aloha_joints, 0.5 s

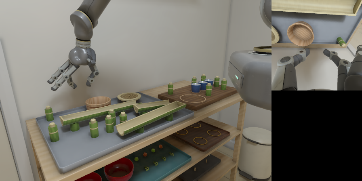R joints 16 46 6 85 -25 37 -65, 752 -164 157, 28 -14 -95, 56 82 5, 44, tips 0 -35 176, 30 125 157, 0 33 178, -30 125 157. Torso joints 844. Base. Camera 240 514 355, 33 -90 -29, -94 -33 -4
[0.271, 0.805, 0.099, 1.489, -0.441, 0.647, -1.130, 0.29, 0.000, -0.035, 0.176, 0.030, 0.125, 0.157, 0.000, 0.033, 0.178, -0.030, 0.125, 0.157, 0.844, 0.000, 0.000, 0.000]

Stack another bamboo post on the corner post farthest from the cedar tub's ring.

[0.089, 0.995, 0.060, 1.141, -0.489, 0.819, -1.056, 0.29, 0.000, -0.034, 0.176, 0.030, 0.125, 0.157, 0.000, 0.033, 0.178, -0.030, 0.125, 0.157, 0.844, 0.000, 0.000, 0.000]
